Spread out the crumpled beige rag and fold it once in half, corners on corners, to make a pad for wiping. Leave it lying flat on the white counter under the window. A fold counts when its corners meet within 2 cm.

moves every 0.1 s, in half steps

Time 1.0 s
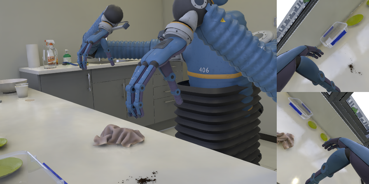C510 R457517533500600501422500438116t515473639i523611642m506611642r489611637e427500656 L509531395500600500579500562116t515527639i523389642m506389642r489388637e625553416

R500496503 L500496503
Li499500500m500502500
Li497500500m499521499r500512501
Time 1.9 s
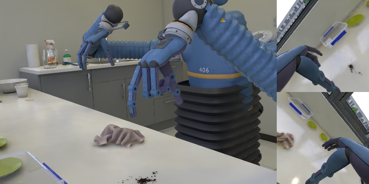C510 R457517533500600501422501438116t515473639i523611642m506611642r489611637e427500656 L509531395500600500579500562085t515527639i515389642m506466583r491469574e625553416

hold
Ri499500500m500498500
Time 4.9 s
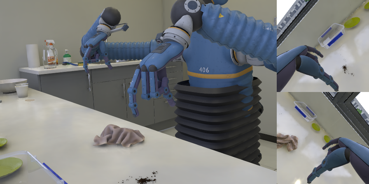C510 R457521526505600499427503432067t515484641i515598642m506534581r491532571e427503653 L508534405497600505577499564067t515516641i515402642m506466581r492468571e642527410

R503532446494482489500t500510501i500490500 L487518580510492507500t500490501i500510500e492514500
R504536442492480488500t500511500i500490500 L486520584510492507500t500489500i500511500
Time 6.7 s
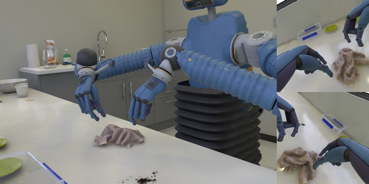C510 R461559482534594494464507407017t516517645i515562642m506536580r491532571e428534627 L497559464477594527563493577016t516483645i515438642m506465580r491468571e629547414

Rt499505500 Lt499499500i500501500
Rt499503500i500496499m501499499r500500498 Lt499497500i500504499m501501498r500500497
Rt499501500i499500500m501499500r500500499 Lt499499500i499500500m501501500r500500499
Rt499501500i500499500 Li500500499
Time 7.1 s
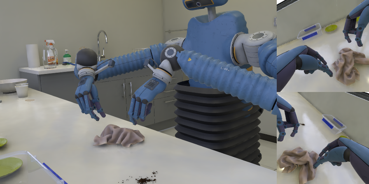C510 R461559482534594494464507407015t516518645i515560642m507536580r491532570e428534627 L497559464477594527563493577015t516482645i515440642m507465580r491468569e629547414

R500494506t499505500i500497499m500499498r500500499 L502492504t499496500i501502499m500501499r500500499
Rt498502500i500501500m500499501r500500501 Lm500501496r500499497
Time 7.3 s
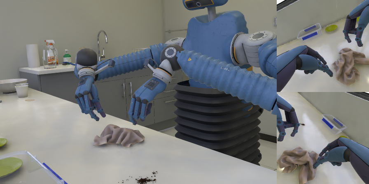C510 R461559483534594494464507407014t516519645i515560642m507536580r491532570e428534627 L497559464477594527563493577015t517482645i515440641m507464580r491468569e629547414

R500494503t498502500 Li500502500m500500496r500500496
Rm500498501 Lt498500500i499497501m500502502r500500503
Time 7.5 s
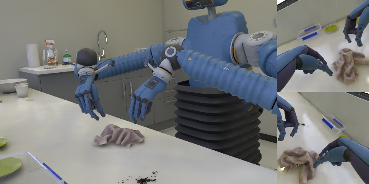C510 R461559483534594494464507407014t516519645i515561642m506536580r491531570e428534627 L497559464477594527563493577012t517480645i516442641m506464578r491468567e629547414

Lt498499500m500501501r500501504
Lm500501501
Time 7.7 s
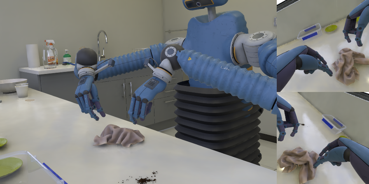C510 R461559483534594494464507407014t516519645i515562642m506536580r491532571e428534627 L497559464477594527563493577014t516481645i515439642m506465579r491469570e629547414

R500500500 L497500503m500501501
R501508493500498500500 L489508506
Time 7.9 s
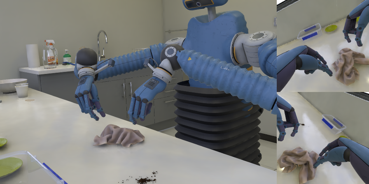C510 R461559483534594494464507407014t516519645i515562642m506536580r491532571e428534627 L497559464477594527563493577014t516480645i515439642m506464579r491469571e629547414

R502522480 L478522507
R501540466 L465540509e469522510
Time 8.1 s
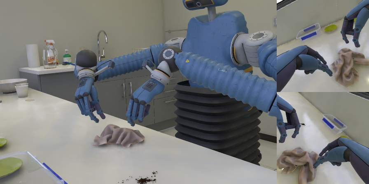C510 R461561481535594494465507407014t516519645i515562642m506536580r491532571e429535625 L495561465477594527564493577014t516480645i515439642m506464579r491469571e627549414

R501550460 L459550509500500497500e467524510
R501548469 L468546509
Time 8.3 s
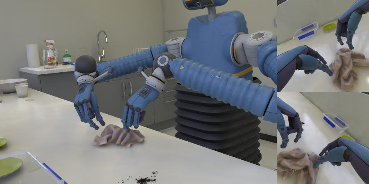C510 R461567476535594495465507406014t516519645i515562642m506536580r491532571e430538621 L490567466478594527564493577014t516480645i515439642m506464580r491469571e623551415

R499540483499500501500 L482540508
R503536494 L492538506499500501500
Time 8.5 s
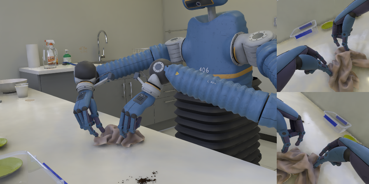C510 R461572474535594495465507406014t516519645i515562642m506536580r491532571e430540620 L488572466479594527563492577014t516480645i515439642m506464580r491469571e622554417

R503534500t499501499m500499501 L497534503
R501532501t499502500m500499500 L501530501
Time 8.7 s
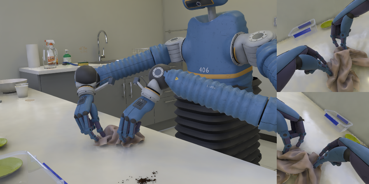C510 R461576473534594494465507406015t516519644i515562642m506536580r491532571e431543620 L488576466478594527564493577014t516480645i515439642m506464580r491469571e622556417

R499522501t499503500i500497499 L501522501
R500510503t499509500i501491497m500499497r500500497 L500510503
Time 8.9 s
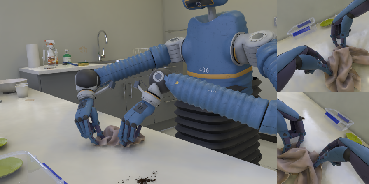C510 R461579473534594494465507406013t516520645i515561642m506536580r491532571e431544620 L488579466478594527564493577014t516480645i515439642m506464580r491469571e623557418

R500502503t499514500i501488496m500500496r500500496 Lt499498500i500502500
Rt499511500i501492498m501500496 Lt499492500i500507498m501501498r500499498
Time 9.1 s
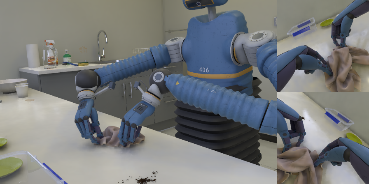C510 R461579473534594494465507406005t517525645i516554639m506536578r491532568e432544620 L488579466478594527564493577014t516480645i515439642m506465580r491469571e623557418

Rt499507500i500497500m501500496r500501496 Lt499486500i501512496m501500496r500500496
Rt498503500i499500502m500500496 Lr500500496
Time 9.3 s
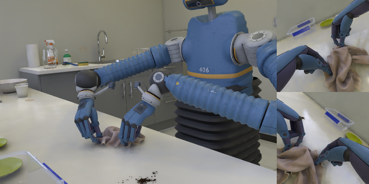C510 R461579473534594494465507406001t517528645i516552639m507536577r491532566e432544620 L488579466478594527564493577007t517477645i516446640m507464578r491468568e623557418

Rt498502500i499501502m500500496r500501496 Lt499491500i501504499m500500496r500500496
Rt498501500m500500496r500501497 Lt498496500i500499502m500500496r500499496
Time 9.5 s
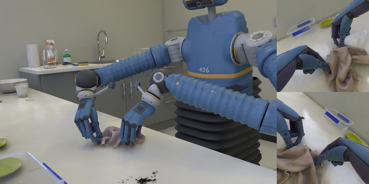C510 R461579473534594494465507406002t517528645i515552641m506537575r491533564e432544620 L488579466478594527564493577001t517472645i516450638m507463577r491468566e623557418

Rm500499497r500501499 Lt498498500i499498503m500500496
Rm500498499r500500502 Lt498499500i499498502m500500496r500499497
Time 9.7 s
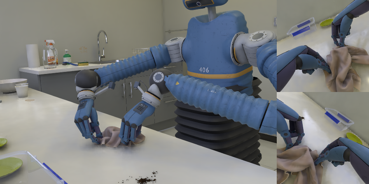C510 R461579473534594494465507406002t517528645i515552641m506537574r491533562e432544620 L488579466478594527564493577002t517472645i516449640m506463575r491468563e623557418

Rt498501500i500501501m500498501r500499503 Lm500501497r500499499
Rt498504500i500498500r500499503 Lt498495500i500503499m500503498r500500501
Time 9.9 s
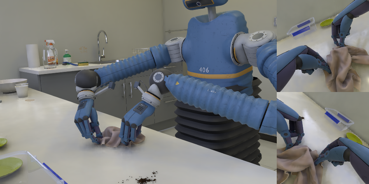C510 R461579473534594494465507406001t517527645i516552641m506536575r491533564e432544620 L488579466478594527564493577002t517473645i516448641m506463574r491467562e623557418

Rt499516499i502488495r500500501 Lt499483499i502513495
Rt500530496i503477488m501500497r500501498 Lt500469496i503523488m500501497r500499500
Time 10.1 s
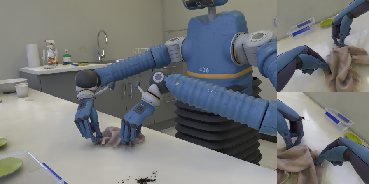C510 R461579473534594494465507406000t517529645i516549640m506535575r491532565e432544620 L488579466478594527564493577000t517471645i516452640m506464574r491467563e623557418

Rt501537494i504473485m501500496r500501497 Lt501463494i504525486m501500496r500499497
R500498503r500501497 Li503525486
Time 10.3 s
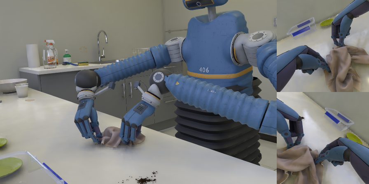C510 R461579473534594494465507406000t518531645i517549640m507536574r491533563e432544620 L488579466478594527564493577000t517469645i517453639m506464572r491466562e623557418

R500492503i503473485m500500496r500501497e498494496 L500494500t500464493m500500496r500499497
R501484501t501536493r500501497 L500486500r500499498
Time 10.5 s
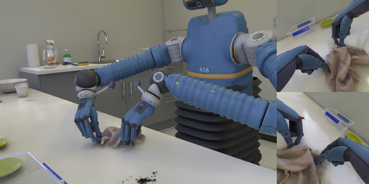C510 R461579473534594494465507406000t517532645i515549640m507536573r491534561e431544620 L488578466478594527564493577000t517468645i516452639m507464572r491466560e623557418

R501468501r500501497 L501468501r500498498
R500452503m500500496 L500452503m500500496e488478492
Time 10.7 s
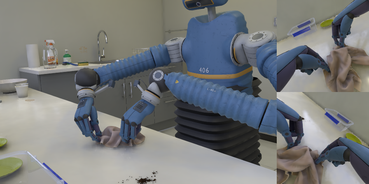C510 R461576473534594494465507406000t516532645i515549640m506536573r491535559e431542620 L488576466478594527564493577000t516468645i516453639m506463571r491465559e622556417

R500444503r500501498 L500446503i505526486
R500450503 L500450503
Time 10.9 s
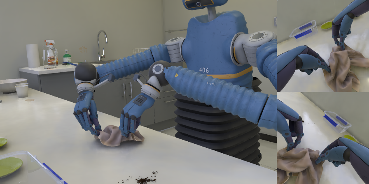C510 R461571473534594494465507406000t516532645i515549640m506537572r491535558e430540619 L488571466478594527563493577000t516468645i515453639m506463570r491464558e621553416

R501464501 L500462503m501500496
R501476501m500500496 L501476501t502464493
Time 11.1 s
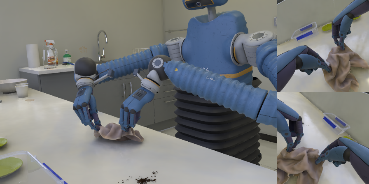C510 R461567473534594494465507406000t516532645i515549640m506537572r491536558e430538619 L488567466478594527564493577000t516468645i515453639m506463570r491464558e620552416

L501488501
R500494503
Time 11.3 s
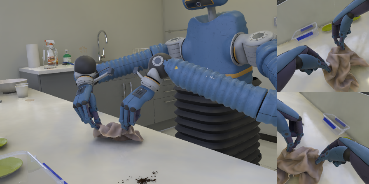C510 R461566473534594494465507406000t516532645i515549640m506537571r491536557e430538619 L488566466478594527564493577000t516468645i515453639m507463569r491464558e620551416

Rm501500496 L500496503
hold
hold
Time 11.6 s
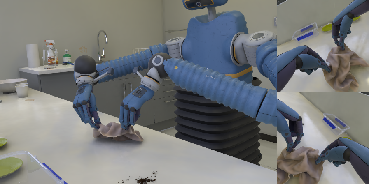C510 R461566473534594494465507406000t516532645i515549640m507537570r491536557e430538619 L488566466478594527564493577000t516468645i515453639m507463569r491464558e620551416

R505490507500502500500 L504490504
R509482514500506500500 L509482505500502500500
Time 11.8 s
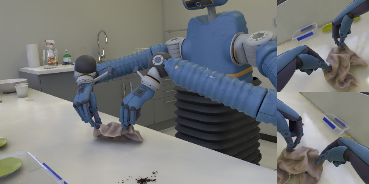C510 R462565474534594494464507407000t516532645i515549640m507537570r491536557e430537619 L488565466478594527564493577000t516468645i515453639m507463569r491464558e620551416

R518462527500512500500e494482516 L516462509500506500500
R528442544500520500500e491472525 L526442516500508500500
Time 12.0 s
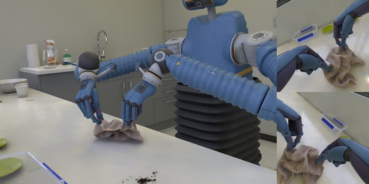C510 R464561477534594492459507409000t516532645i515549640m507537570r491536557e429536621 L490561467479594527566493575000t516468645i515453639m507463569r491464558e620550415

R537426555500524500500e490468532 L535426518500510500500
R540420563500528500500e491466535 L541420520500512500500
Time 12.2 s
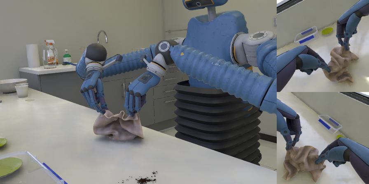C510 R468553483533594488451506413000t516532645i515549640m507537570r491536557e428532625 L494553469480594528568493573000t516468645i515453639m507463569r491464558e621546414

R545422567501528499500i505472485e492464530 L542420522500512500500
R546424571501528499500e493462529 L544424523500512500500
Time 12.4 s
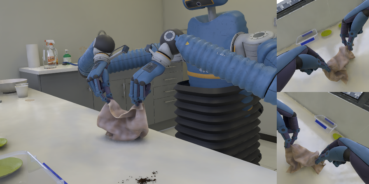C510 R472545490531594485441507419000t516532645i515549640m507537570r491536557e427528628 L499544471481594529571493570000t516468645i515453639m507463569r491464558e623542413

R551428572501528499500e493464526 L547428523500510500500
R551432575500526500500e494462524 L550432526500510500500
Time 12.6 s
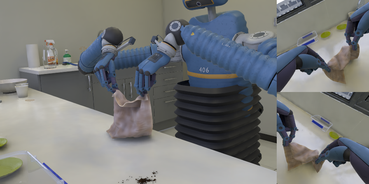C510 R477537497530594481433506426000t516533645i516550641m507537570r491536557e426523632 L504537474481594529574494567000t516468645i515453639m507463569r491464558e625538412

R551438575501524499500 L550438526500510500500
R548442572501522499500 L545444524501510499500
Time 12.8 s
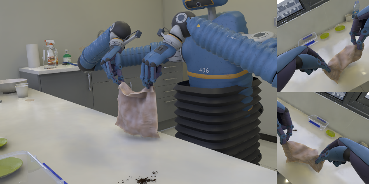C510 R483531505528594479427506432000t516533645i516550641m507537570r491536557e426519634 L509531476482594530576494564000t516468645i515453639m507463569r491464558e626535411

R540456557503518500500 L536456519501508499500
R528472538503512500500i505471484 L523472513
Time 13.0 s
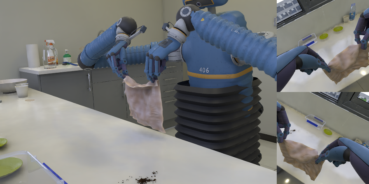C510 R486527510526594477423506437000t516533645i516550641m507537570r491536557e425516636 L513527478484594531578493562000t516468645i515453639m507463569r491464558e628533410

R509488516 L507488504500502500500
R494504500 L494502495500502500500
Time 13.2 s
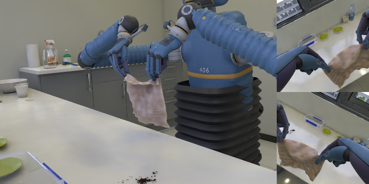C510 R487527511526594477422507438000t515533645i515550641m507537570r491536557e425515636 L513527478484594531578493562000t516468645i515453639m507463569r491464558e628532410

R478522486m500500496 L478520483
R463536472 L463536472e497520506
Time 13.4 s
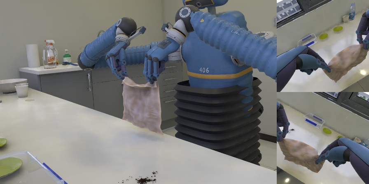C510 R484530509527594478422507438000t515533645i515550641m506537570r491536557e426516636 L510530476484594531578493562000t516468645i515453639m507463569r491464558e628533410

R453548463 L451550464e497526506
R445554459 L447556460
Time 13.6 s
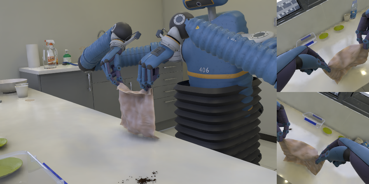C510 R478536505527594478422508438000t515533645i515550641m506537570r491536557e426520636 L505536471484594531578492562000t516468645i515453639m507463569r491464558e628536411

R445558459e504534498 L445558459
R445558459e504532496 L445558459
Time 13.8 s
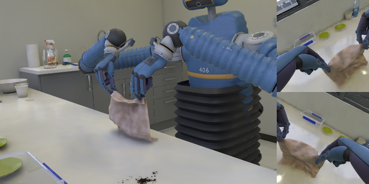C510 R472542500527594478422508438000t515533645i515550641m506537570r491536557e426523636 L499542467484594531578492562000t516468645i515453639m507463569r491464558e627539412

R450558460e505534491 L450558460
R453560463e505536491 L453560463
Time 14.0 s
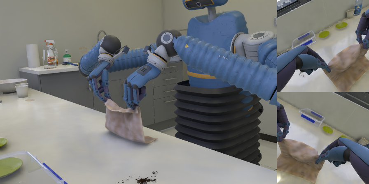C510 R467549495527594478422508437000t515533645i515550641m506537570r491536557e427526635 L493549462485594531578492561000t516468645i515453639m507463569r491464558e626542413

R454556464e505532491 L453556463
R453558466e507534490 L453556466
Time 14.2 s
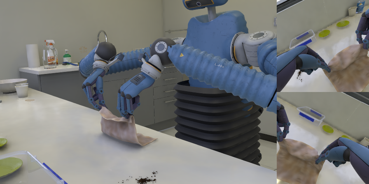C510 R462555491527594478422508437000t515533645i515550641m506537570r491536557e427529634 L488555458484594531578492562000t516468645i515453639m507463569r491464558e624545413

R453556466e506532487 L454554467
R454550467e506528484 L456550466
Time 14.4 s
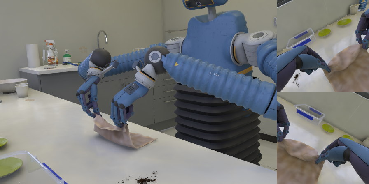C510 R457562488527594478422508437000t515533645i515550641m506537570r491536557e428532633 L483561455484594531578492561000t516468645i515453639m507463569r491464558e622548414

R459540468e505524483 L457542467
R459530468e505518480 L459530468
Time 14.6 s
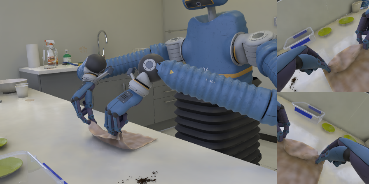C510 R452566484527594478422508437000t515533645i515550641m506537570r491536557e428535631 L478566451484594531578492562000t516468645i515453639m507463569r491464558e620550415

R465520474e503512481 L466520475
R473512482m500500497 L475512480
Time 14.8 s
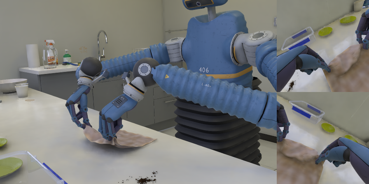C510 R449568481527594478422508437000t515533645i515550641m506537570r491536557e428535629 L475568448484594531578493562000t516468645i515453639m507463569r491464558e618551416

R485504489499502501500t502530495i505475487m500500498r500500501 L485506489t501469495i504522489m500500498r500501501
R496498496t500512499i502490495m500498503r500498506 L494498497t500487499i502507496m500502503r500503505
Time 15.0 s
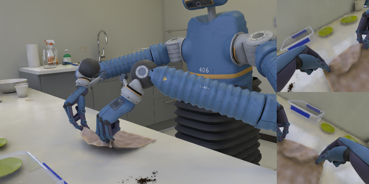C510 R447569480526594478422507438000t515533645i515550641m506537570r491536558e429536628 L473569447484594531578493562000t517468645i516452640m507463570r491465559e617551416

Rt500493500i500507500m500499505r500499508 Lt499506500i500491502m500501504r500502506
Rt500488499i500512501m500498509r500497510 Lt498511499i499486502m500502509r500503509
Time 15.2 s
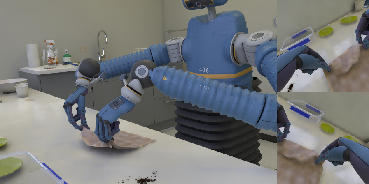C510 R447569480526594477422507438000t516531645i515553641m506536573r491534564e429536628 L473569447484594531578493562000t517470645i516448640m506464572r491467564e617551416

Rt499486499i500512501r500497508 Lt497513499i499486502r500501507
Rt498492499m501498505 Lt498508499i500493501r500501505
